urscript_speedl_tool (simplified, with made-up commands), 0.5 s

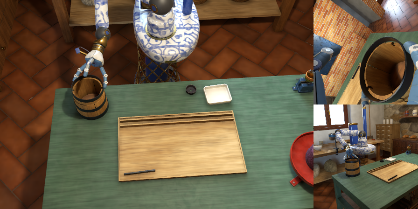R -317 1241 937, -22 22 -95, -2 97 23, 141, tips 0 -66 146, 75 43 141, -73 40 143. Base. Camera 1442, 0 84 54, 100 0 0

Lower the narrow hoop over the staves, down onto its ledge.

speedl(in_tool([0.001, 0.005, 0.012, -0.27, -0.03, 0.03]), a=5)
rq_move(29)
set_thumb([0.000, 0.000, 0.000])
set_index([0.000, 0.000, 0.000])
set_middle([0.000, 0.000, 0.000])
set_base([0.000, 0.000, 0.000])
